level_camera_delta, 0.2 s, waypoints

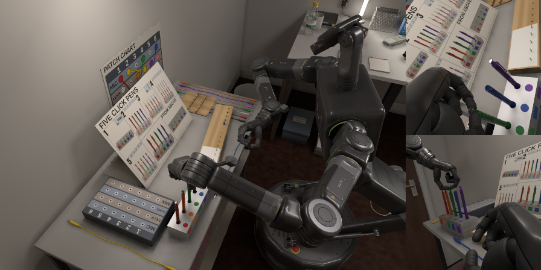R 177 840 787, -15 45 -88, -88 -46 -8, 4, tips 17 33 106, 18 61 108, 6 43 74, -10 40 66, -21 39 60. L -46 761 566, -6 100 2, 38 4 -92, 0, tips 19 -36 106, 19 -54 108, 7 -44 64, -10 -42 57, -22 -41 52. Base. Camera 1695, 0 70 71, 100 0 0

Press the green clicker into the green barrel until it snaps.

R500500500501500499500t500500500i500500500m500501500r500499500l500500500 L501520501500500500501t500496498i500503498m500500501r500501501l500500500 B500500500
